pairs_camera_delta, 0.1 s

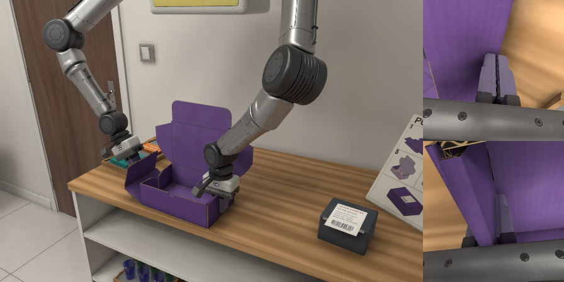R 28 193 969, 1 92 39, -86 -18 47, 9. L -251 93 1107, 45 89 8, -73 32 60, 2. Base. Camera 581, -1 -92 -38

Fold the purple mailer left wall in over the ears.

R: position x=-2 y=+2 z=+2 rotation rx=+0.0 ry=-0.2 rz=+0.3 grip=-9 | L: position x=+14 y=-11 z=-12 rotation rx=+1.9 ry=-1.1 rz=+2.6 grip=+26 | base forward=+0 left=+0 turn_left=+0.0
